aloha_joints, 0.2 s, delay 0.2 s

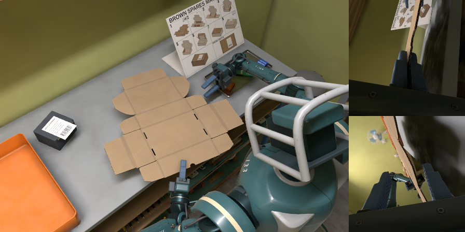R joints 60 42 -61 49 -34 86 -1, 558 -220 99, -2 97 -23, -11 -23 -97, 51. L joints 56 56 -119 125 -89 -58 37, 356 77 67, 70 -69 15, 17 -4 -98, 3. Torso joints 334. Base. Camera -92 493 1131, 48 -39 -79, -63 -78 1
[0.969, 0.978, -2.080, 2.186, -1.556, -1.008, 0.642, 0.02, 1.052, 0.726, -1.067, 0.856, -0.601, 1.501, -0.020, 0.46, 0.334, 0.000, 0.000, 0.000]

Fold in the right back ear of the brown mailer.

[0.967, 0.976, -2.079, 2.182, -1.565, -1.014, 0.646, 0.00, 1.020, 0.704, -1.072, 0.949, -0.614, 1.395, 0.005, 0.27, 0.334, 0.000, 0.000, 0.000]
